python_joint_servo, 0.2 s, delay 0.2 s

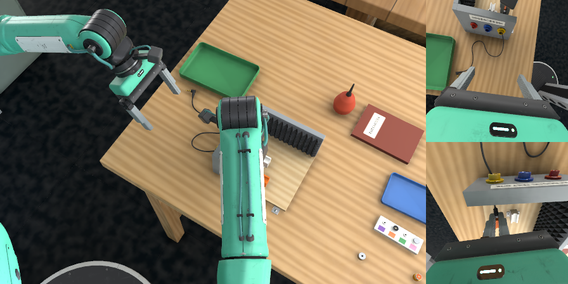R joints 74 -10 -75 62 60 -101 113, 620 162 52, 10 -9 -99, 71 70 1, 8. L joints 15 72 -7 127 -93 78 -14, 480 343 124, 31 -40 -86, -80 -60 -1, 100. Torso joints 617. Camera 430 -153 883, 15 43 -89, 93 -37 -2
right.servo_j([1.298, -0.183, -1.311, 1.085, 1.052, -1.756, 1.980])
right.gripper.move(0.008)
left.servo_j([0.267, 1.252, -0.127, 2.209, -1.619, 1.357, -0.246])
left.gripper.move(0.100)
torso.move(0.617)

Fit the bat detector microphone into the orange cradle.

right.servo_j([1.310, -0.185, -1.348, 1.091, 1.026, -1.752, 1.899])
right.gripper.move(0.000)
